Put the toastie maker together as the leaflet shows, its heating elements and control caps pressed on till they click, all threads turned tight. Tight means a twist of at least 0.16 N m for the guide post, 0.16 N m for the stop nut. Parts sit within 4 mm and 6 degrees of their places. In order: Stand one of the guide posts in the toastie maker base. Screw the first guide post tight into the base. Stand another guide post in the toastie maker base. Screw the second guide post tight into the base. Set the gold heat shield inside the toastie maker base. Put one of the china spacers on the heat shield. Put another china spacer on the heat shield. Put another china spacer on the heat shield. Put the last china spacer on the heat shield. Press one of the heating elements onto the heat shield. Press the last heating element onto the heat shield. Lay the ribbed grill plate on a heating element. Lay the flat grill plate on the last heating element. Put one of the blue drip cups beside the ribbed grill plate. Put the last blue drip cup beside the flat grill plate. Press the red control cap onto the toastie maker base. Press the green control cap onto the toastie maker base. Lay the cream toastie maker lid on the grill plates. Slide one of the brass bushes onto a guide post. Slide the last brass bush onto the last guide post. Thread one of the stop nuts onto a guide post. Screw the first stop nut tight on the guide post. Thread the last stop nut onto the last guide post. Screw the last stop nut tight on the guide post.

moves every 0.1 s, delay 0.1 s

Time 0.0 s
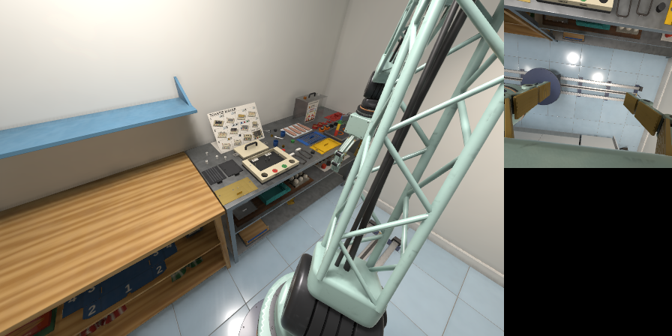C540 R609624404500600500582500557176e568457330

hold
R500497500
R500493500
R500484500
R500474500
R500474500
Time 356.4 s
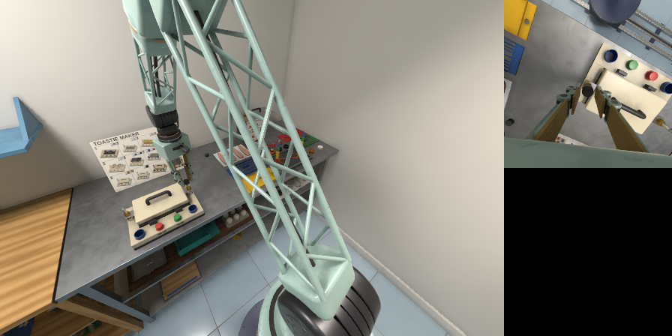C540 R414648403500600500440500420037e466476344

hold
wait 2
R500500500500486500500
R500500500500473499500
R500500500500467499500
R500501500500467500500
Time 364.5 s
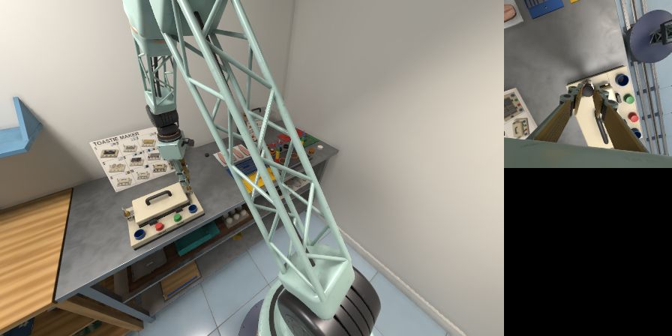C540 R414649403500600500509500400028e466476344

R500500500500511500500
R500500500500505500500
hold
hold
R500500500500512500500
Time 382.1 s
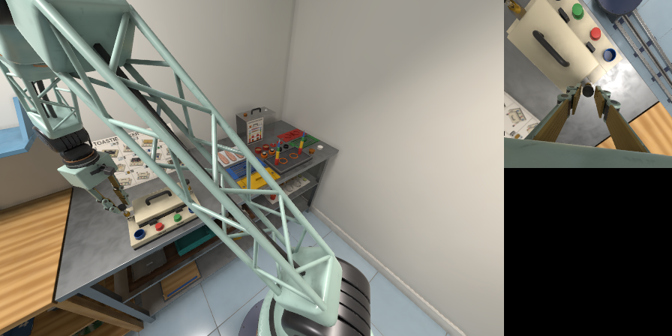C540 R355648363500600500481500402036e434486321

R500500500500459500500
R499500500500459500500
R499500500500458500500
R500500500500458500500
R500500500500459500500
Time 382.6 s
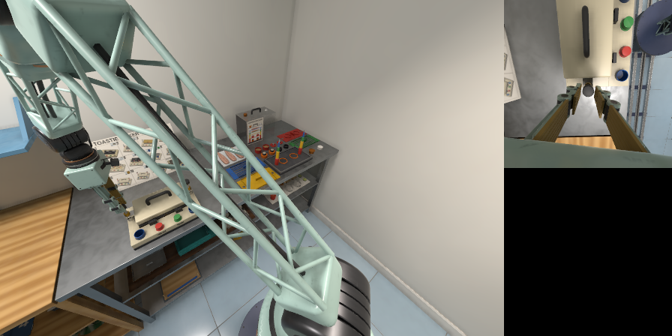C540 R355648363500600500548500412036e434486321

R500500501500459500500
R500500501500459500500
R500500500500459500500
R500500500500459500500
R500500500500459500500
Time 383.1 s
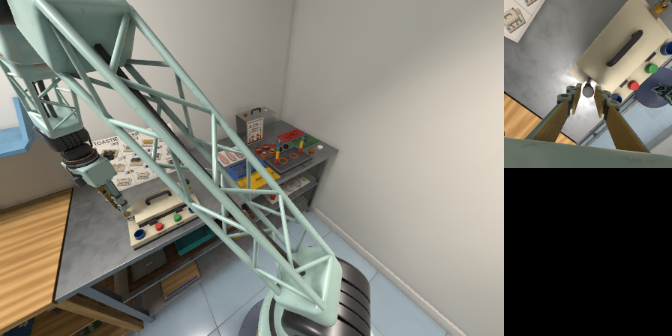C540 R355648363500600500595500469036e434486321

R500500500500458500500
R500500500500459500500
R500500500500459500500
R500500500500459500500
R500500500500458500500
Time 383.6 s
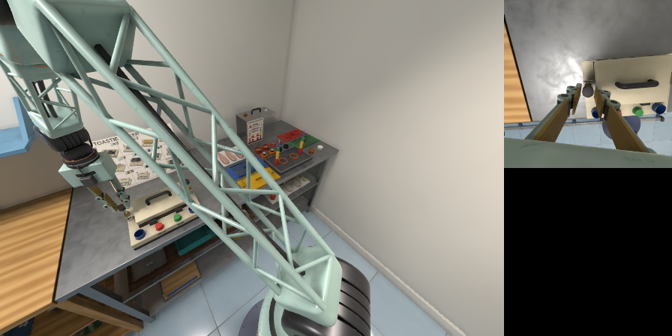C540 R355648363500600500590500544036e434486321

R500500500500458500500
R500500500500459500500
R500500500500459500500
R500500500500459500500
R500500500500459500500
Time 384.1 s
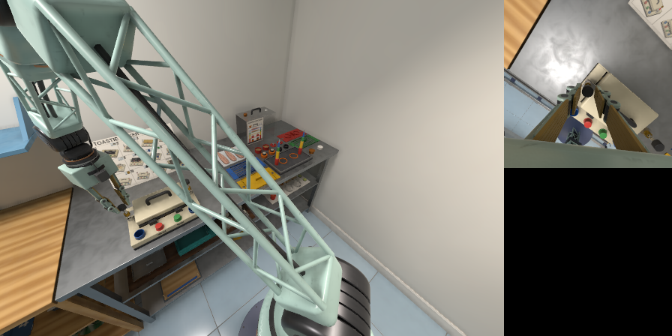C540 R355648363500600500534500594036e434486321

R500500500500459501500
R499500500500459501500
R500500500500459500500
R500500500501459500500
R500500500501459500500
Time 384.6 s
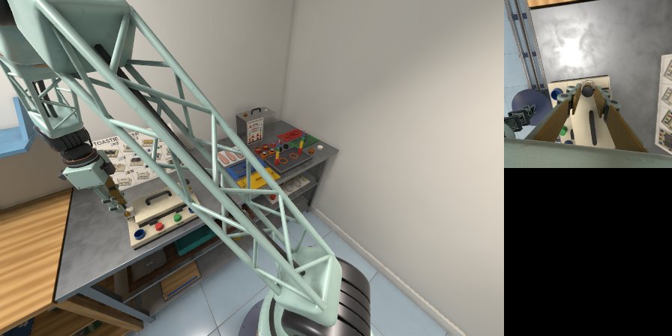C540 R355648363500600500453500588036e434486321

R500500500500458500500
R500500500500458500500
R500500500500459500500
R500499500500459500500
R500500500500459500500
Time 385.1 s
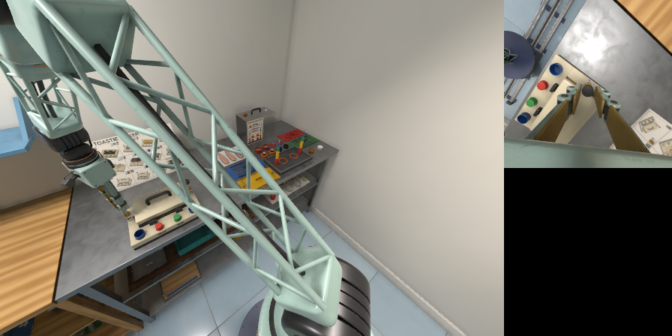C540 R355648363500600500408500538036e434486321

R500500500500459500500
R500500500500459500500
R499500500500458500500
R500500500500458500500
R500500500500459500500
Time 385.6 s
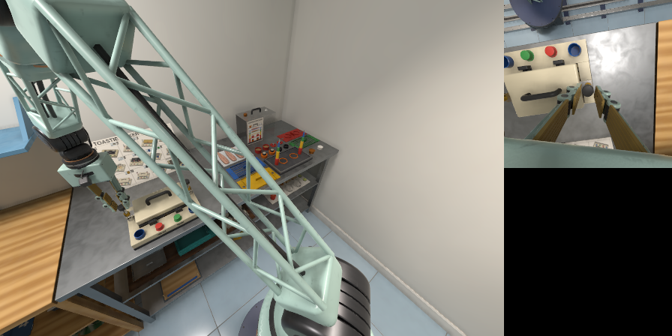C540 R355648363500600500407500463036e434486321

R500500500500462500488
R500500500500473500500
R500500500500486501500
R500500500500495501500
R500500500500499500500
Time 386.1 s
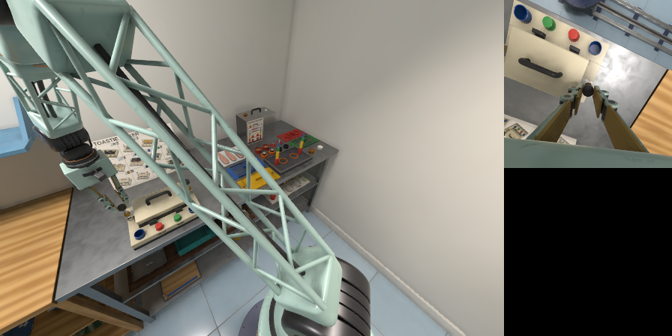C540 R355648363499600500436500423028e434486321

R500500500500500500495
hold
hold
hold
R500500500500517500500
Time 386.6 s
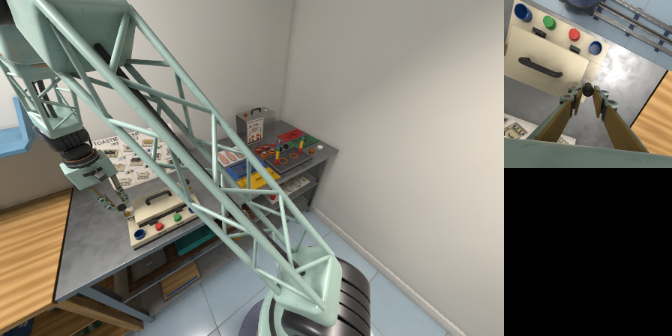C540 R355648363500600500436500423028e434486321

R500500500500534500500
R500500500500542500500
R500500500500542500500
R499500500500541500500
R499500500500541500500
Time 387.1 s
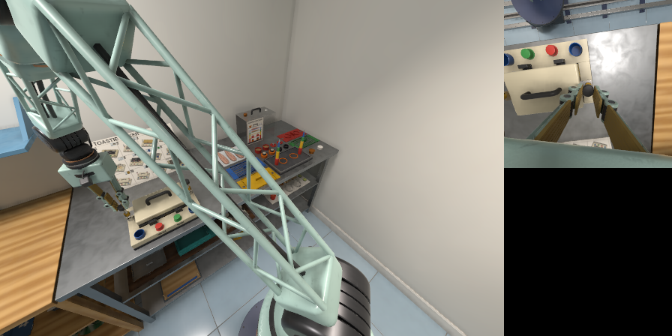C540 R355648363500600500402500483028e434486321

R499500500500541500500
R499500500500542501500
R499500500499542500500
R499500500499541500500
R499500500500541500500
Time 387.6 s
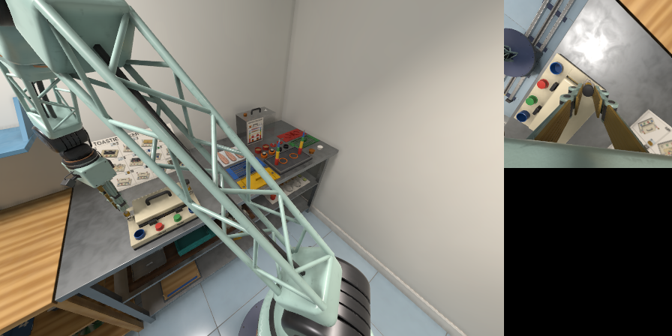C540 R355648363500600500413500549028e434486321

R499500500500541501500
R498500500500541500500
R498500500500542500500
R498500500500542500500
R498500501500541501500
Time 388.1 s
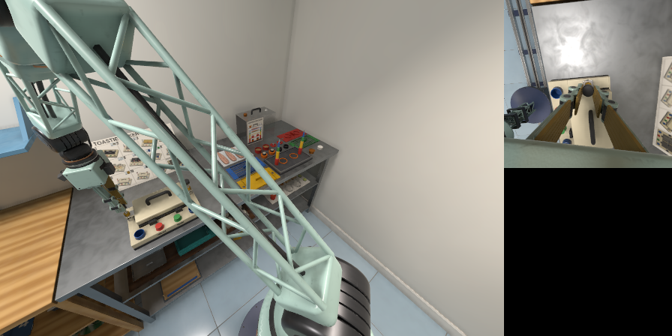C540 R355648363501600500472500596028e434486321

R498500501500541501500
R498500501500541501500
R498500501500542501500
R498500501500542501500
R498500501500541500500
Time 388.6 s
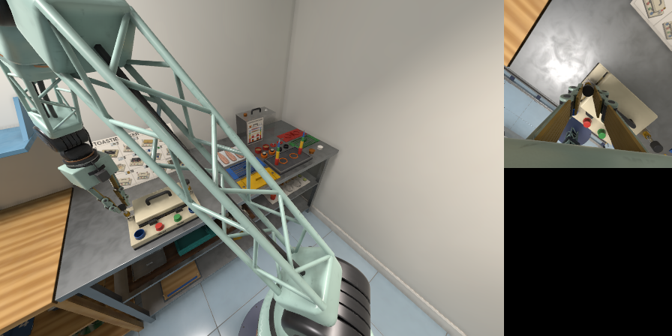C540 R355648363500600500546500589028e434486321

R498500501500541500500
R498500501500541501500
R498500501501541501500
R499500502501542500500
R499500502500542500500
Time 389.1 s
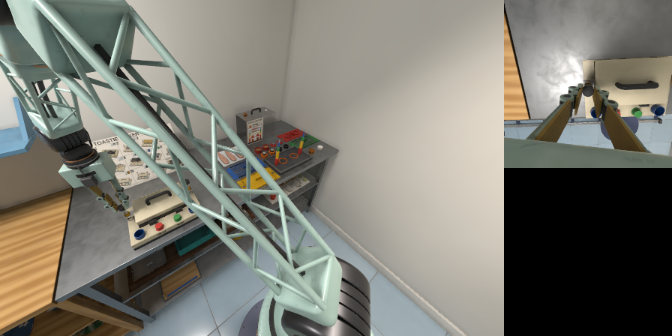C540 R355648363500600500594500533028e434486321

R499500502500541501500
R499500501500541500500
R499500501501541500500
R499500502500541500500
R499500502500541500500
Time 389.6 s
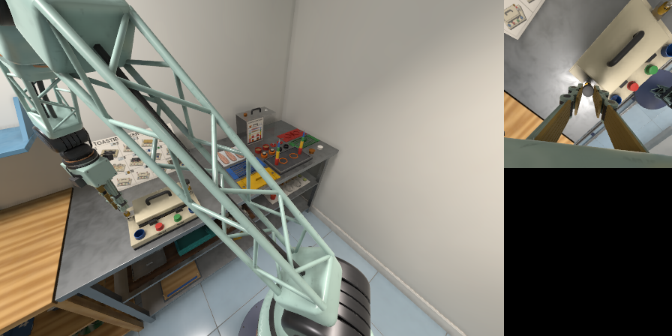C540 R355648363500600500587500452028e434486321

R499500502500542500500
R500500501501541500500
R500500501500541500500
R500500501500541500500
R500500501500542500500
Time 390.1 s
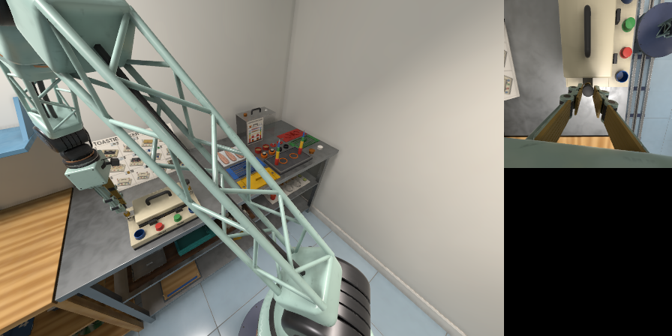C540 R355648363500600500530500404028e434486321

R500500501500542500500
R500500501500539500510
R500500501500527500508
R500500500500514500500
R500500500500505500500
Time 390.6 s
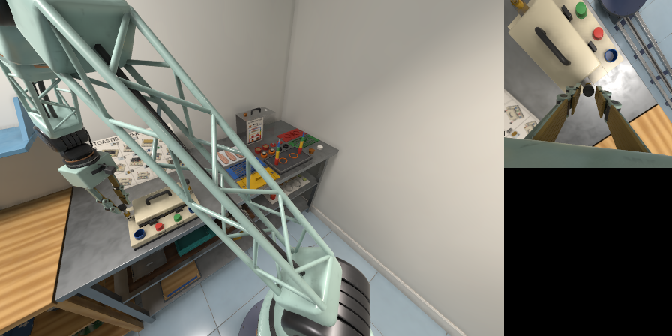C540 R355648363500600500473500404036e434486321

hold
hold
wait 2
R500500500500483500500
R500500500500466500500
R500500500500459500500
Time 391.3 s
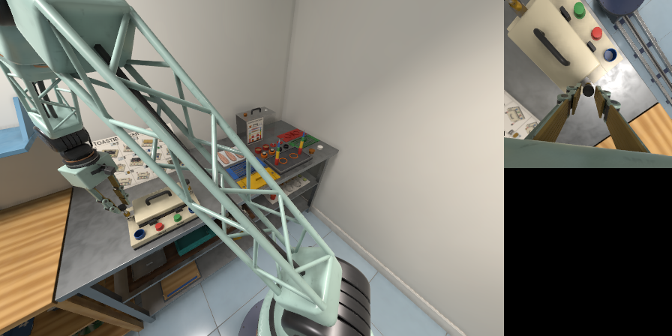C540 R355648363500600500481500402036e434486321

R500500500500459500500
R500500500500458500500
R500500500500458500500
R500500500500459500500
R500500500500459500500
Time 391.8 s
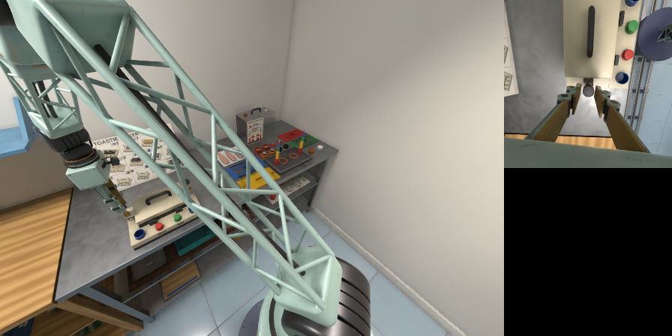C540 R355648363500600500555500416036e434486321

R500500500500459500500
R500500500500459500500
R500500500500459500500
R500500500500459500500
R500500500500459500500
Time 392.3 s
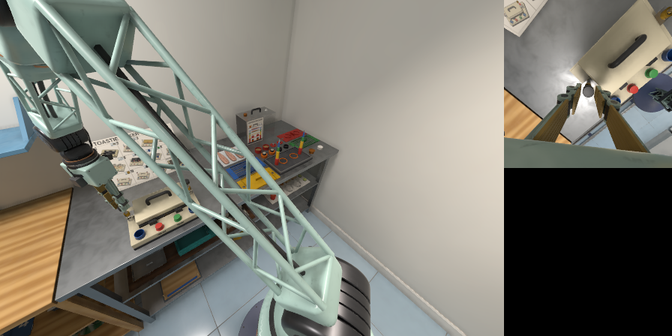C540 R355648363500600500597500477036e434486321

R500500500500459501500
R500500500500458501500
R500500500500458500500
R500500500500459500500
R500500500500459500500
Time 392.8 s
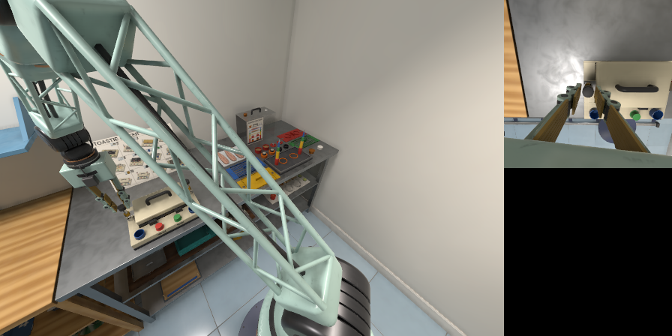C540 R355648363500600500582501558036e434486321

R500500500501459500500
R500500500501459500500
R500500500500459500500
R500500500500459500500
R500500500500459500500
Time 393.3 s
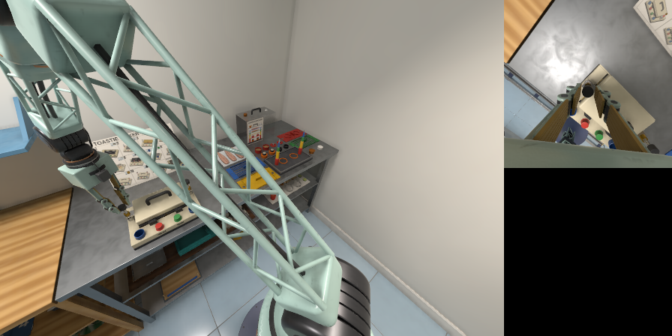C540 R355648363500600500527500596036e434486321

R500500499500458500500
R500500500500459500500
R500500500500459500500
R500500500500459500500
R500500500500458500500
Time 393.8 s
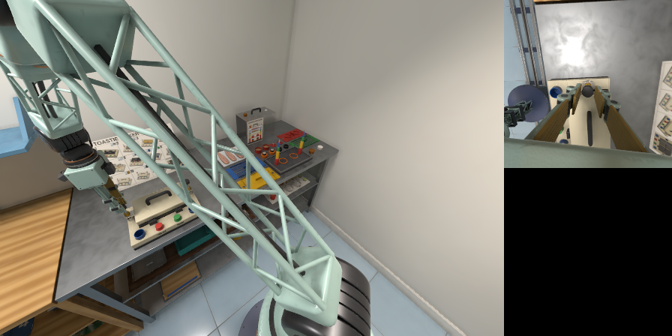C540 R355648363500600500453500588036e434486321

R500500500500458500500
R500500500501459500500
R500500500501459500500
R500500500500459500500
R500500501500459500500
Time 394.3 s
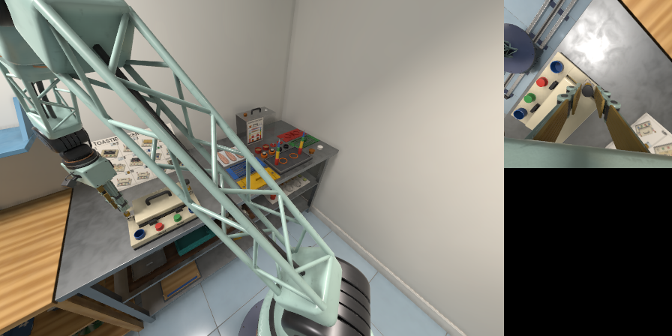C540 R355648363500600500403500523036e434486321

R500500500500459500500
R500500500500459500500
R500500500500459500500
R500500500500459500500
R500500500500461500488
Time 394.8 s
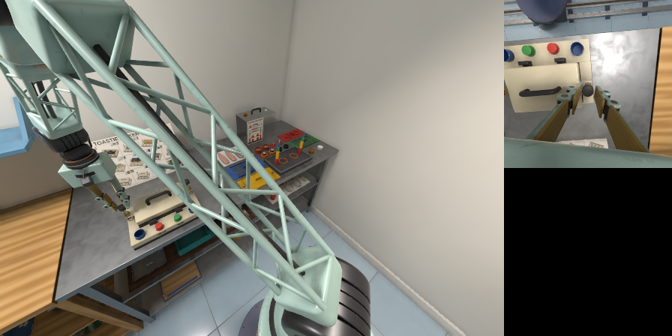C540 R355648363500600500410500456036e434486321

R500500500500472500500
R500500500500486500500
R500500500500495500500
hold
hold
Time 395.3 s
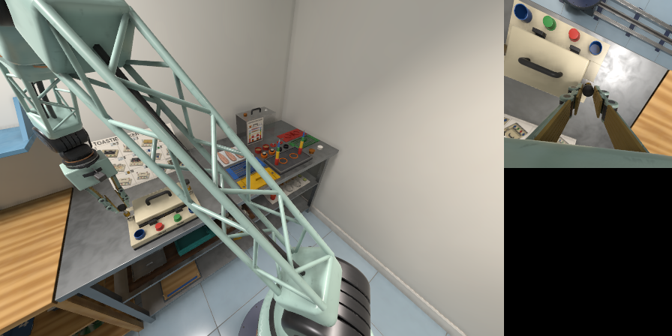C540 R355648363500600500436500423028e434486321

R500500500500501500494
hold
hold
R500500500500517500500
R500500500500534500500
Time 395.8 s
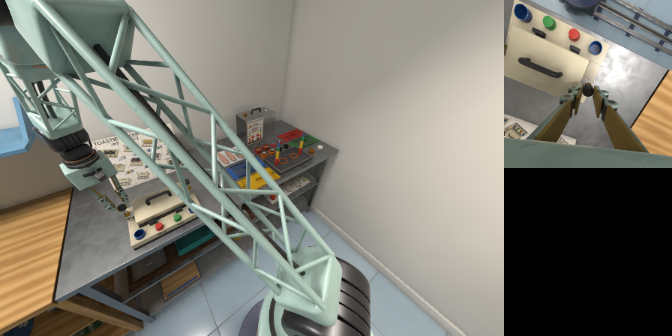C540 R355648363500600500436500423028e434486321

R500500500500541500500
R500500500500541500500
R500500500500541500500
R500500500500542500500
R499500500500542500500
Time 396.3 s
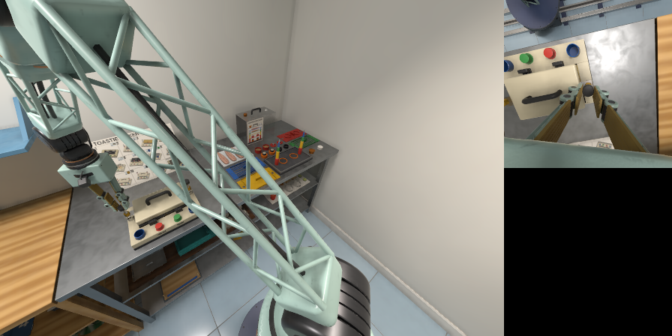C540 R355648363500600500402500482028e434486321

R499500500500541501500
R499500500500541501500
R499500500500541501500
R499500500500541500500
R499500500500541501500
